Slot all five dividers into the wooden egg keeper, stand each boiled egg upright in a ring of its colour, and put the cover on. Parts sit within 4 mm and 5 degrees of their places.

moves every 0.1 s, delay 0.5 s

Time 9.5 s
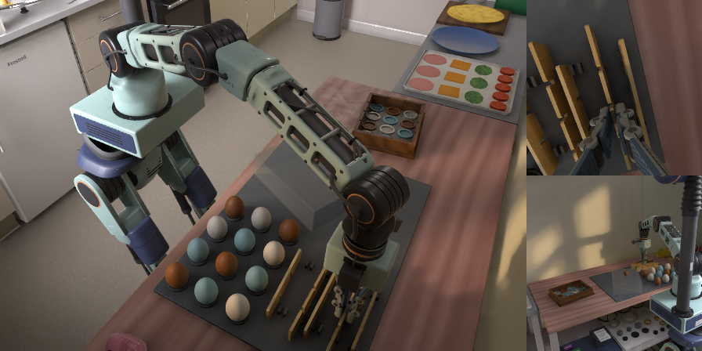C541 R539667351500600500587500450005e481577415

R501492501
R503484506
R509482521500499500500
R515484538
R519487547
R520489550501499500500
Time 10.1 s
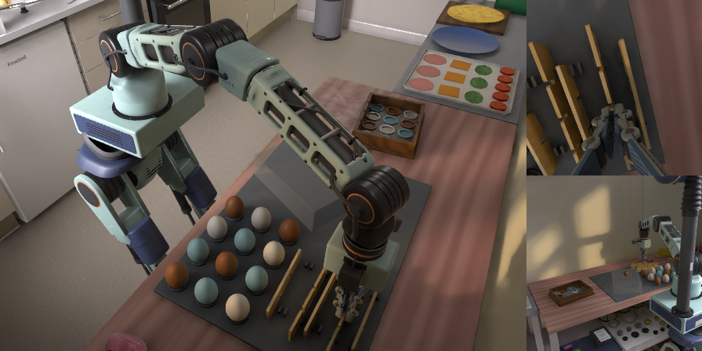C541 R539667351500600500587500450004e481576415

R520492550
R521492550501498500500
R521493550
R521494550501499500500
R520494550501499500500e508489526
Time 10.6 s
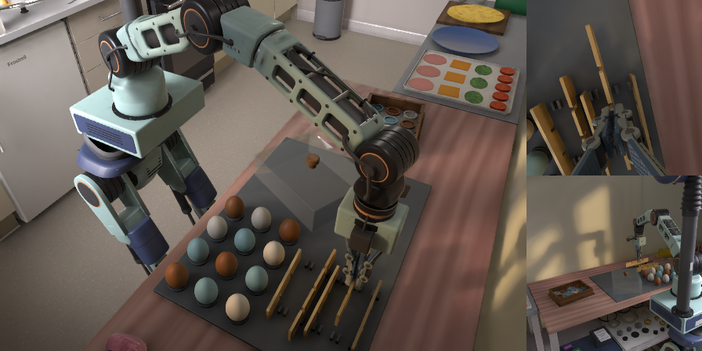C541 R545658366500600499587499451004e482564423

R521494550501499500500
R521494550501499500500
R521495549501498500500
R520495550
R521495550501499499500
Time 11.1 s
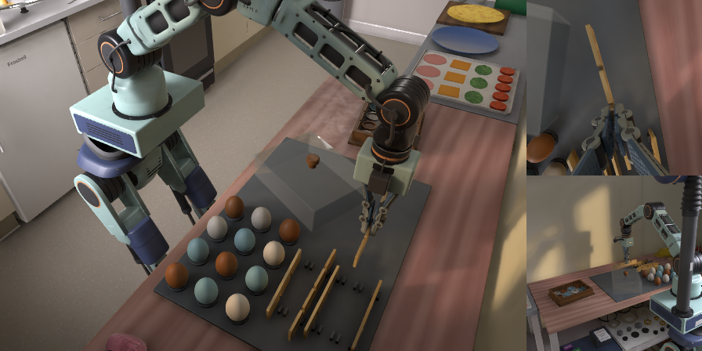C541 R557654396500600501589500454004e486553440

R521494550501499499500
R521494550
R521495550501499500500
R521496550501498500500
R521497550
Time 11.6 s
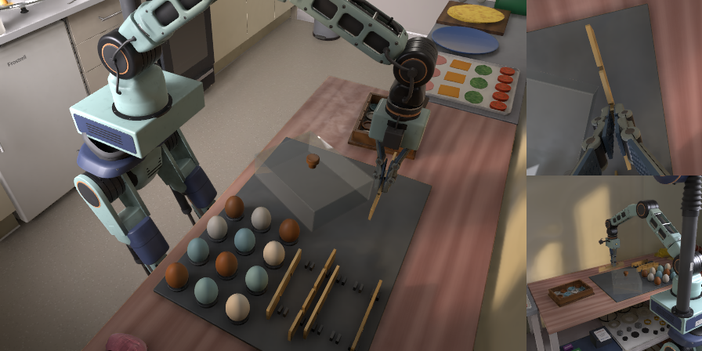C541 R567651421500600501590501456004e490551450

R521497550500499499500
R521497550500499499500
R521498551501498499500
R521500550
R521502550
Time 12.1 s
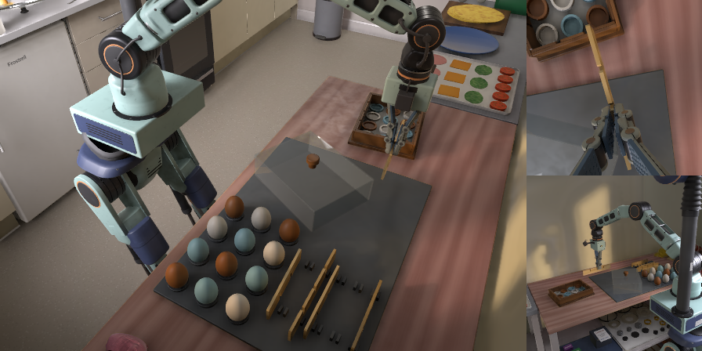C541 R578648449500600503591501458004e495552461

R520506549501499500500
R519510544
R514513531500499499500
R507514517
R503508506
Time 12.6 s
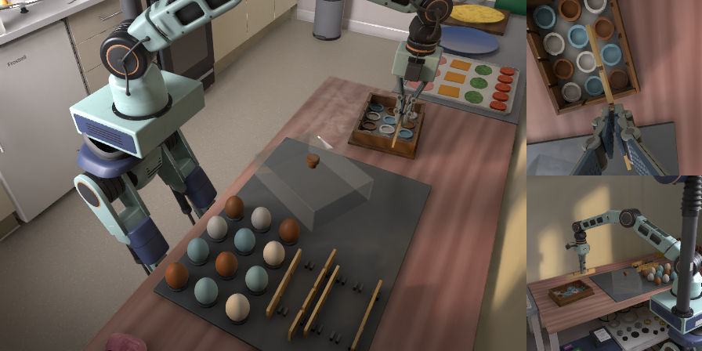C541 R590647480501600503592500460004e504563477

hold
hold
hold
hold
R497505499501500500500
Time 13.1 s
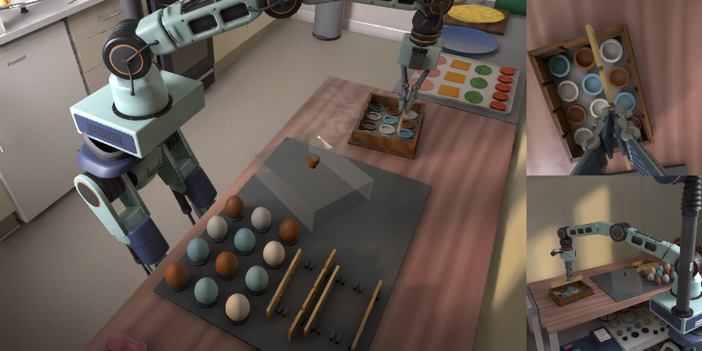C541 R597653497501600503592500461004e509575484

R494509498502500499500
R495508499
R498505500
R500504500
R500504500
R498503500
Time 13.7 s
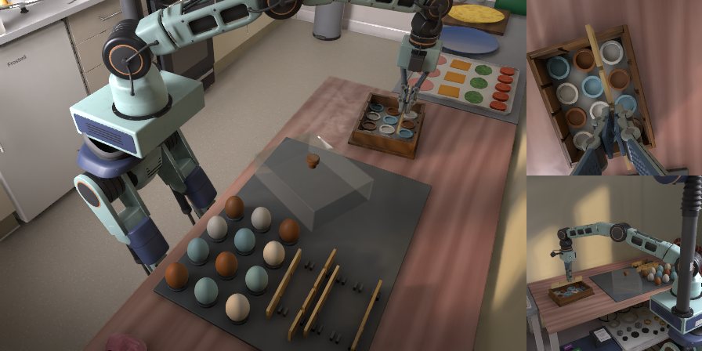C541 R597654497501600504592500461004e509575484

R498503500
R498502499
R498502499499500501500
R499502499
R500502500498501501500
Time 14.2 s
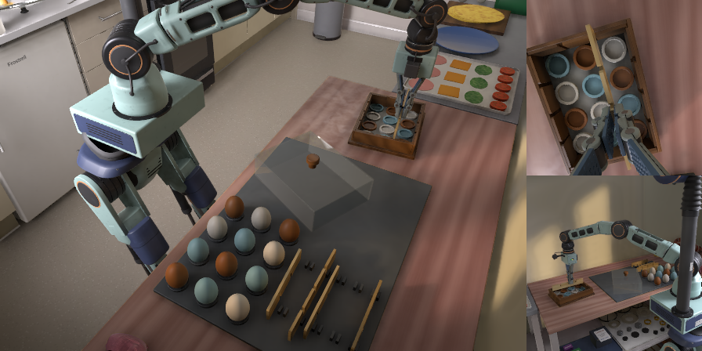C541 R596658497502600505592500461004e508571483

R501501499498501501500
R502501499498500501500
R502501499
R501503500
R500506501
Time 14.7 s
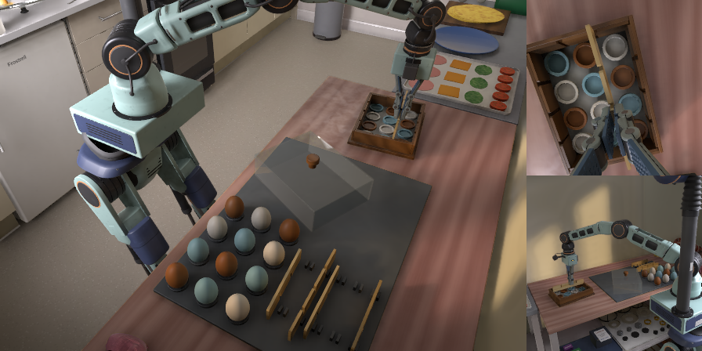C541 R595659497502600504592500462004e508572483

R500509501
R500511501
R500513501
R500512501
R500510501
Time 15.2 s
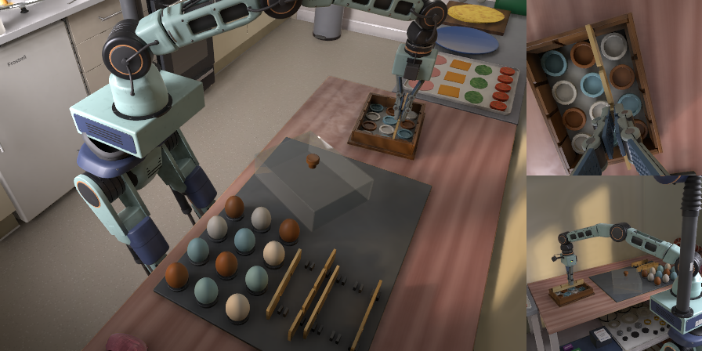C541 R595660497500600501592500461004e509575484

hold
R500504500
hold
hold
R500503500
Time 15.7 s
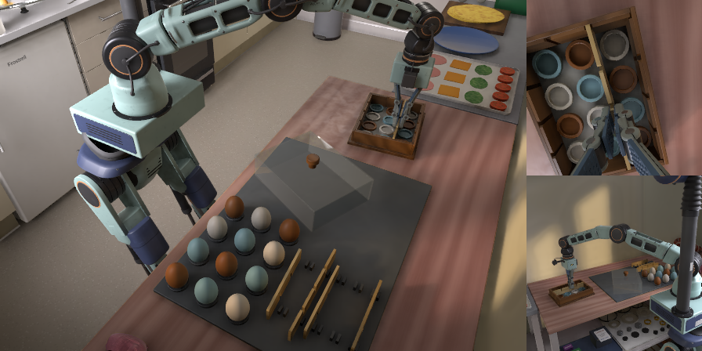C541 R595666497501600501592500461004e510577485

R500502500501500500512
hold
hold
hold
R500498500
R500492500
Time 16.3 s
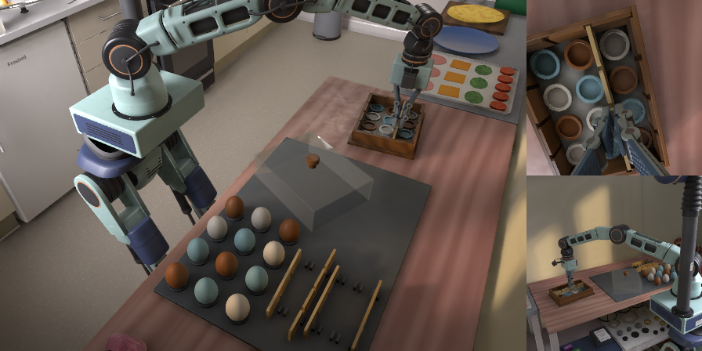C541 R595666497501600500592500461004e510577485

R499483498
R493475488
R486472475500501500491
R480477463e483462484
R477486456
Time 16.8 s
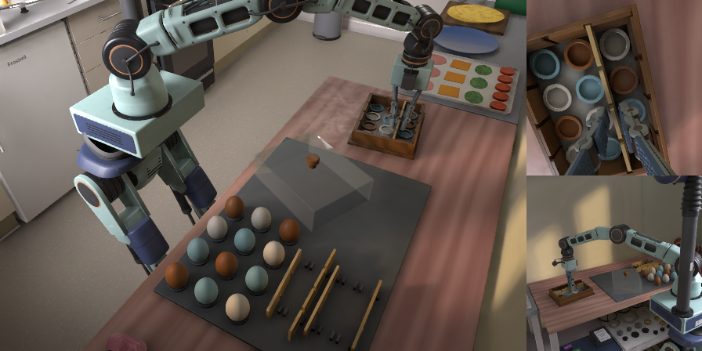C541 R595667497501600501592500461018e510577485

R475492453500501501500
R474494453
R475496454500501501500
R475497453499502501500
R475498453
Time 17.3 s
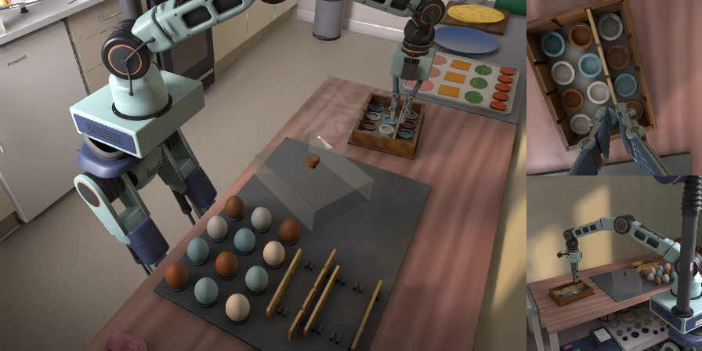C541 R589654484501600501592499461008e502560477

R475498453
R474499453500501500500
R475500453
R475500453499501501500
R475500454499502501500
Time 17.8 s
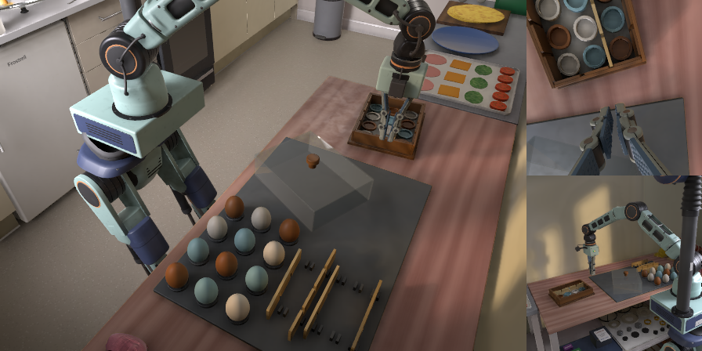C541 R577652461501600501591500458008e494550467

R475500453
R474500452500501500500
R475501453500501501500
R475501453e492501484
R475501453500501500500
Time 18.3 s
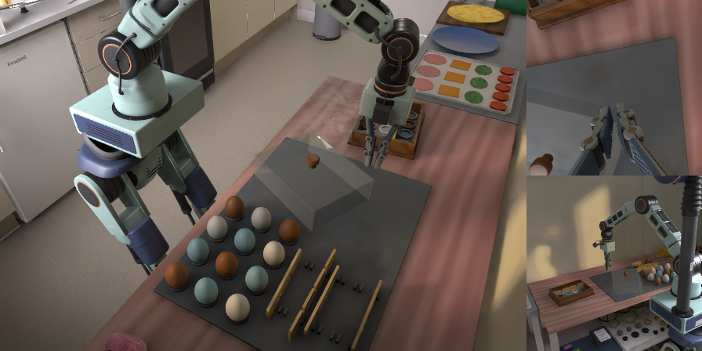C541 R563651435501600501590500457008e486544456

R475501454500502500500
R474502453
R475503454499501500500
R475503454499501500500
R475504454
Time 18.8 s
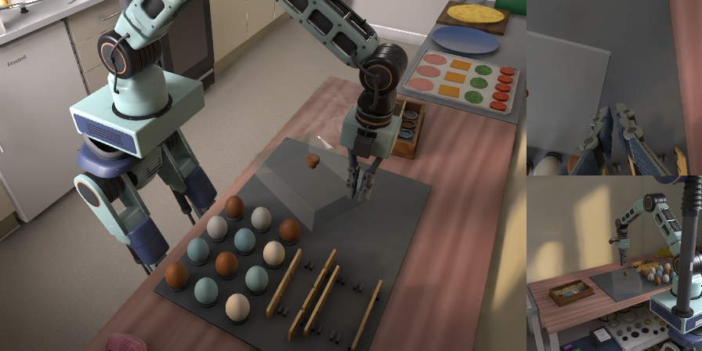C541 R549651409500600501589500455008e480542446

R476507454499501501500
R478509458499502500500
R485511471500501500500
R491510483
R497506493
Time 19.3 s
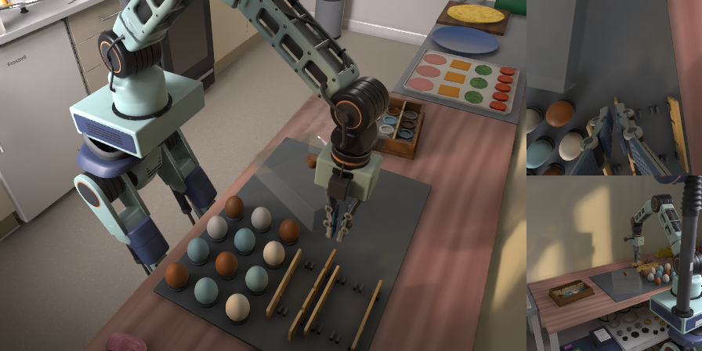C541 R536653383500600501588500453008e474545434

hold
hold
R500507500
R500514500499501500500
R500516500
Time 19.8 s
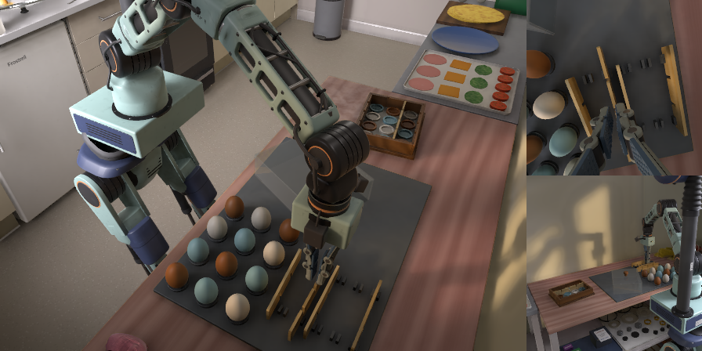C541 R526657364500600501587501451008e472553423

R500512500500500500500
R500509500
R501506499
R500503500
hold
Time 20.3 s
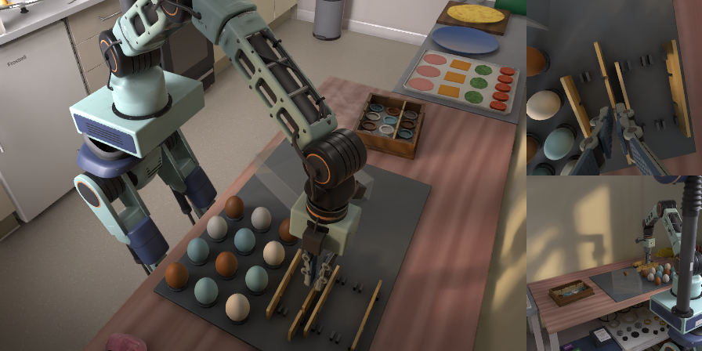C541 R526661363500600500587500451008e472554423

hold
R500500500500500500492
hold
R501500500
hold
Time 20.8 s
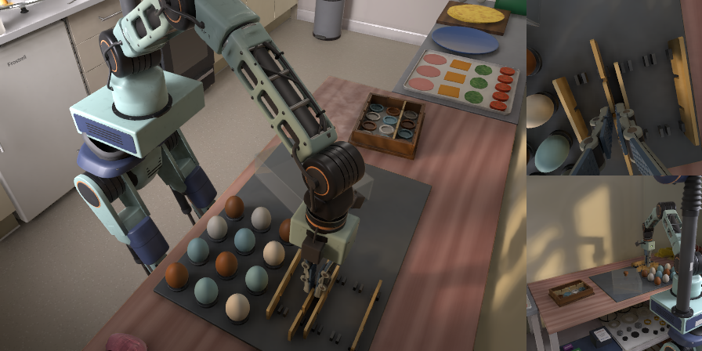C541 R526665363500600500587500451008e473556422

hold
hold
hold
hold
R500491500
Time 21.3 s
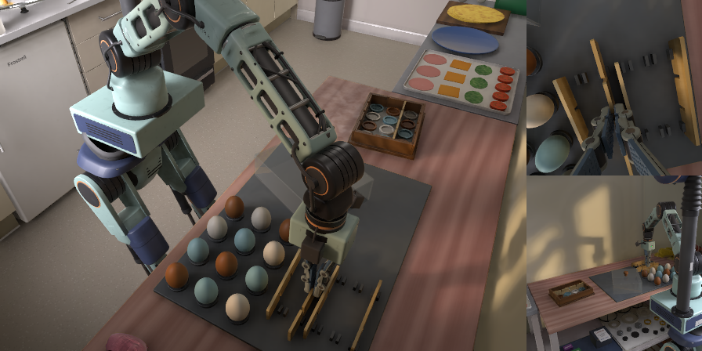C541 R526665363500600500587500451005e473556422

R501481502
R505471513
R511466526
R516469537500499500500
R519477545501499500500
R521485548501499500500e505484527
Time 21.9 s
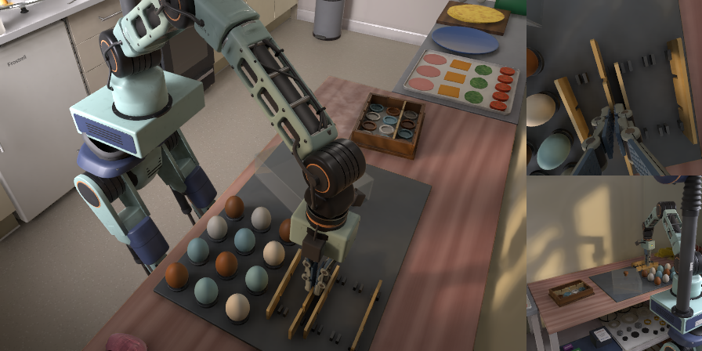C541 R526663363500600500587500451004e473555422

R522490549501499500500e507487526
R522492550501499500500
R522494550501498500500
R522496551
R522497551501499500500
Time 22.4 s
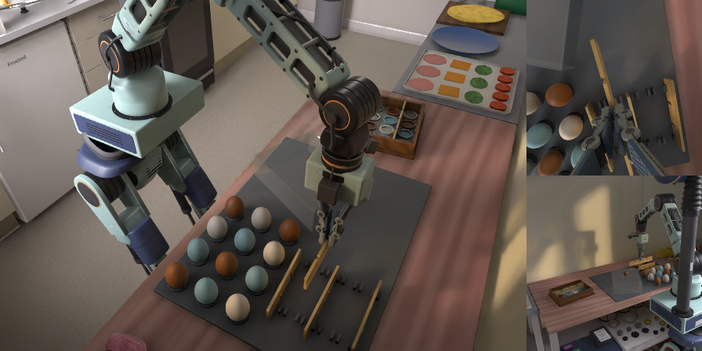C541 R535647384501600500588499452004e472542436

R522498550
R522499550501499500500
R522500550501498499500
R522499551
R522499551501499500500
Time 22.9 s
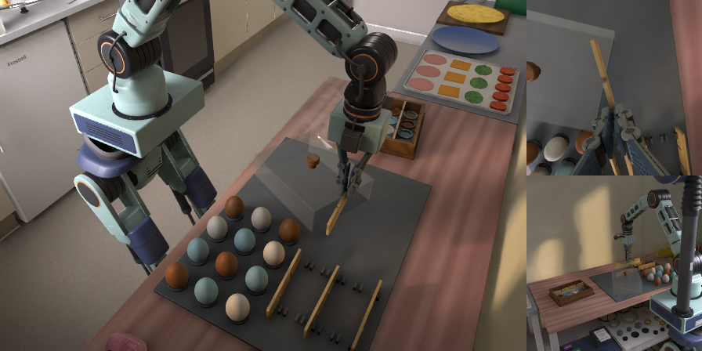C541 R545645409500600501589500454004e474538446

R523500550501499500500
R522501550501498499500
R522499551
R522500551501499499500
R523502550501499500500e516511522
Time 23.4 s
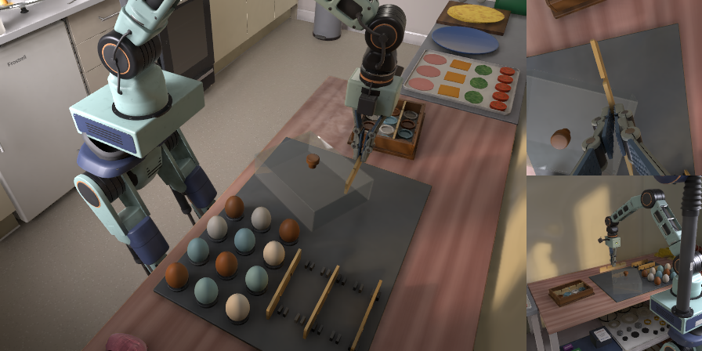C541 R557644438501600502590500456004e478537457

R523502551501499500500
R522503551501499499500
R521505550501499499500
R522507550501498499500
R522511548
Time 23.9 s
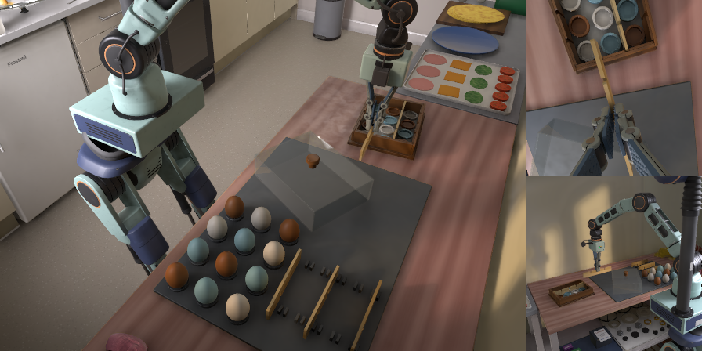C541 R569644465501600503591500458004e485540467

R520514544
R513515530
R507514516501499499500
R503509505
hold
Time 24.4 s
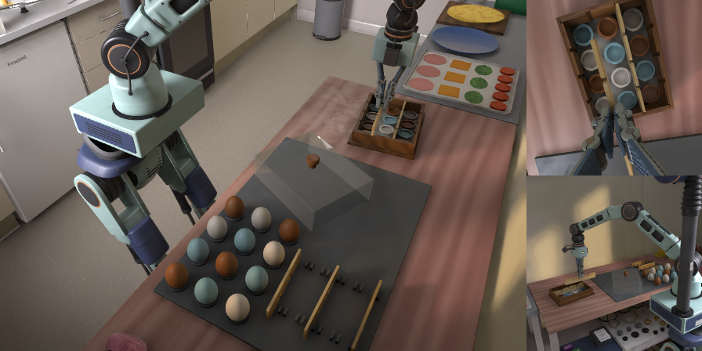C541 R581647493501600504592500461004e495549479

hold
hold
hold
R500504500
R500507500500500501500
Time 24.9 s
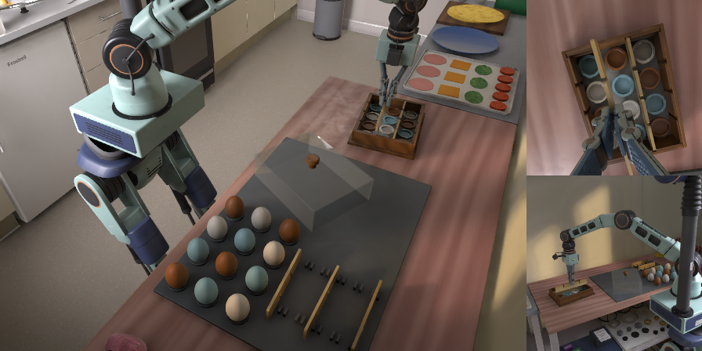C541 R586653505502600505592500462004e501558486

R500507500
R500504500
R499503501
R498503501
R499502499
R499501498499500500500
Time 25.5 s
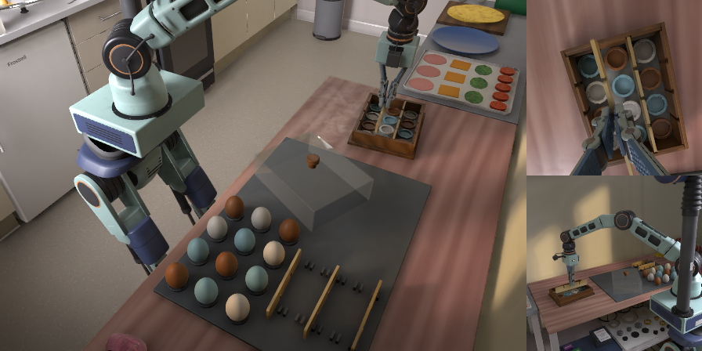C541 R586655505501600505592501462004e502559486

R500502499498500501500
R500503500498500501500
R501502499498500501500
R502501499
R502502499
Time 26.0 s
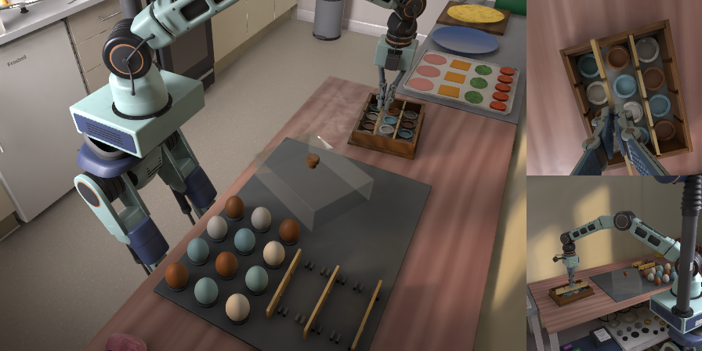C541 R585657505501600505592501461004e502560486

R501503500499500500500
R501506500
R500509501
R500512501
R500513501
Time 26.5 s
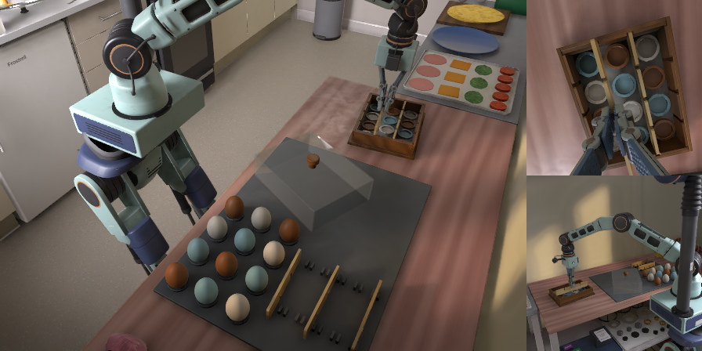C541 R585658505499600502592501461004e503562487

R500512500
R500509500
R500505500
hold
hold
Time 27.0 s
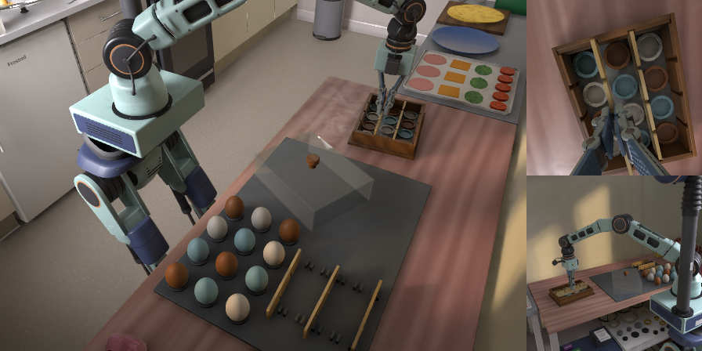C541 R585662505499600501592501461004e504563488

R500502500500500500512
hold
hold
hold
R499495500
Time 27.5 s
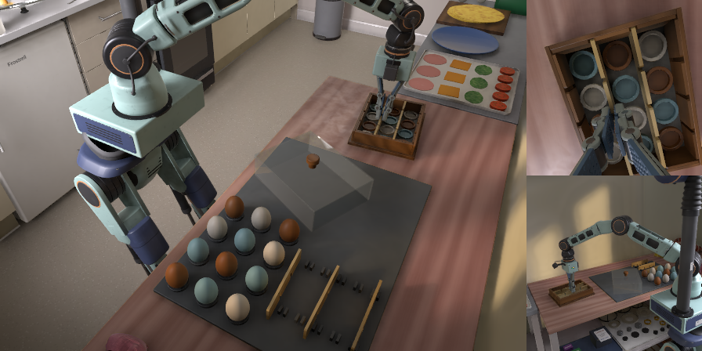C541 R585665505499600501592501461004e505565488

R499487500
R497479491
R494474475
R490476460500501500500
R487483451500502500500
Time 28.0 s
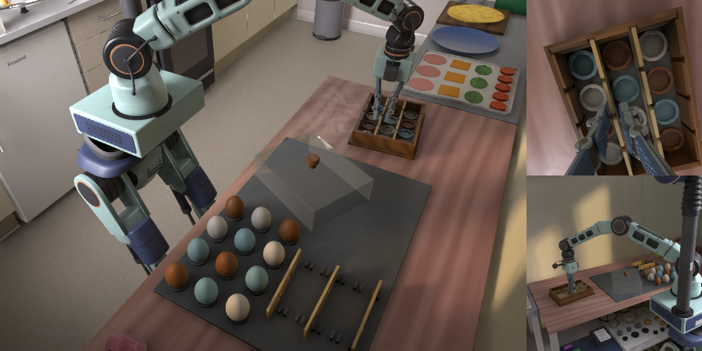C541 R585665505499600501592501461018e505565488

R486490448
R487494446500501500500
R486496446
R486497447499501500500
R486497446499502500500
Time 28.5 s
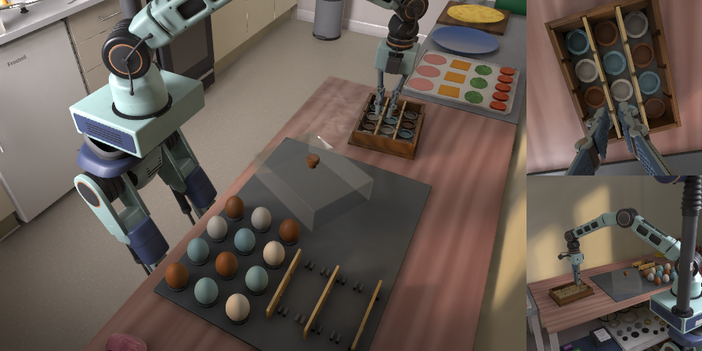C541 R582654492500600501592500460018e500557483

R486498445e490494481
R486499446499501499500
R486500446
R487500447500501500500
R487501446500502500500
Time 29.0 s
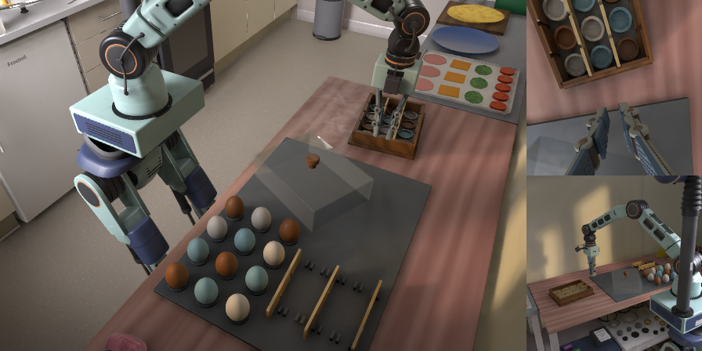C541 R575651463501600500591500458018e494548469

R486501446
R486500446499501500500
R486500446499501499500
R486500445499502499500
R486501446
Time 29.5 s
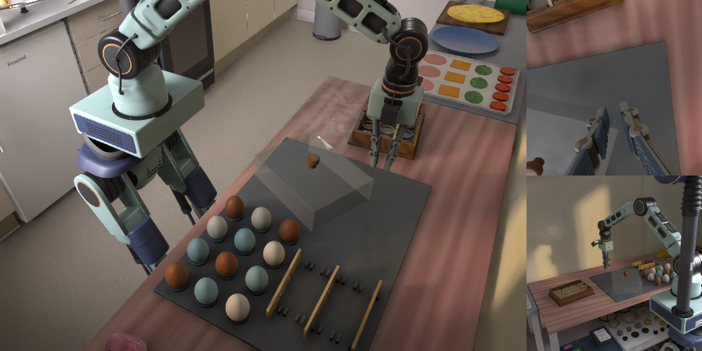C541 R568651433502600500590499456018e489546457

R487502447499501500500
R486502447499501500500
R486502446499501499500
R486503446499501499500
R486504446499502499500
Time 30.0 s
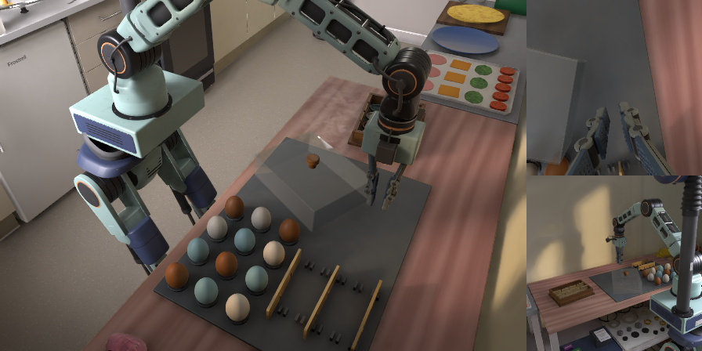C541 R560651400503600499589497454018e485551440

R487506447
R488508448499501500500
R490510457499501500500
R493511473
R497508486
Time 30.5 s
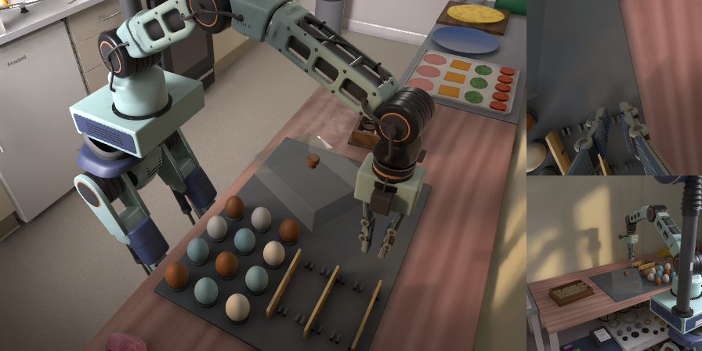C541 R553652373504600499588496452018e483559429

R500504495
hold
hold
R500506501
R500513501
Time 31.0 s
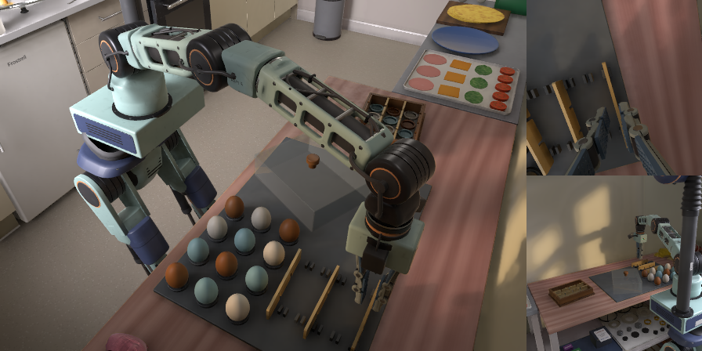C541 R547657352504600498587496451018e483579416

R501516500
R501516499
R501513500
R501508500
hold
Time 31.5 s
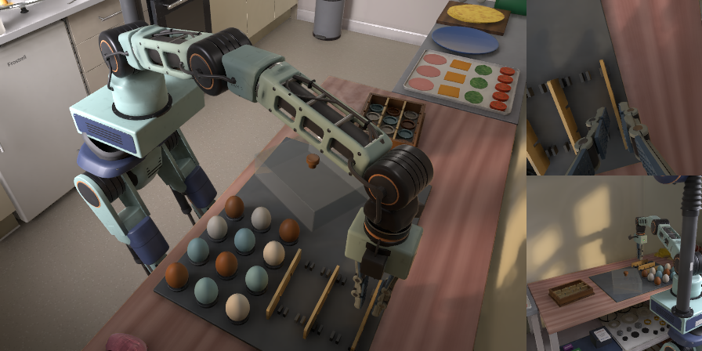C541 R548660351504600498587495451018e483581415

hold
R500500500500500500482
hold
hold
hold
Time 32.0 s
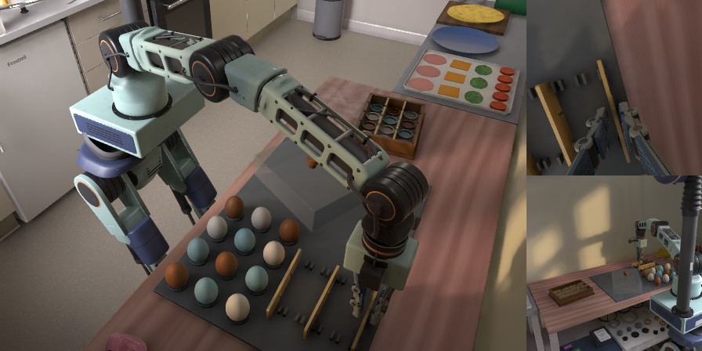C541 R548666351504600498587495451018e484584414

hold
hold
hold
hold
R499496500
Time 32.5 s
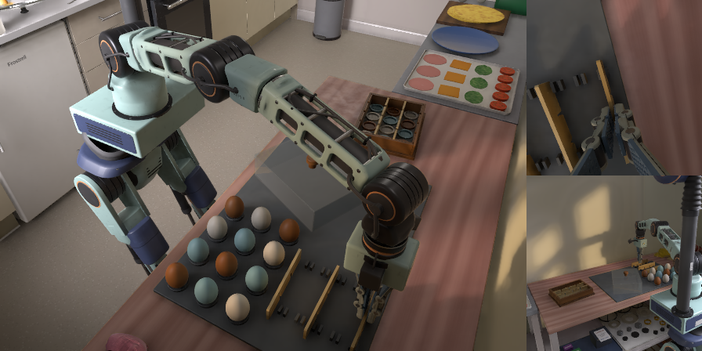C541 R548666351504600498587495451005e484584414

R499492500
R499488500
R499487500
R500492500
R500498501
hold
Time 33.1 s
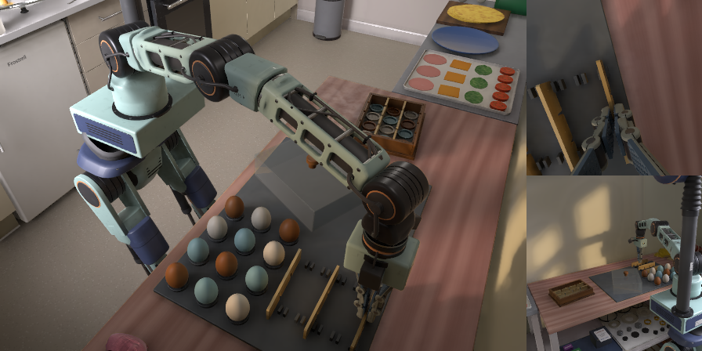C541 R548665351504600498587495451004e484583415

hold
R501492503
R503484508500502500500
R507477522500506499500
R510477537501510500500
